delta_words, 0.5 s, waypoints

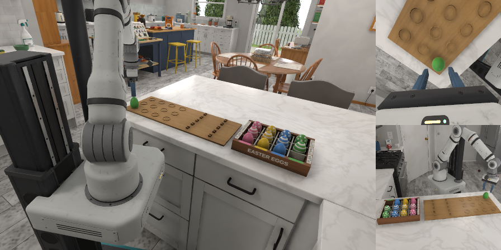R -248 382 999, 0 100 0, 23 -1 -97, 50. Base. Camera 475, 3 48 87, 100 -6 0

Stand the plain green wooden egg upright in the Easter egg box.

R right 2 down 36 tipaway 0 B500500500
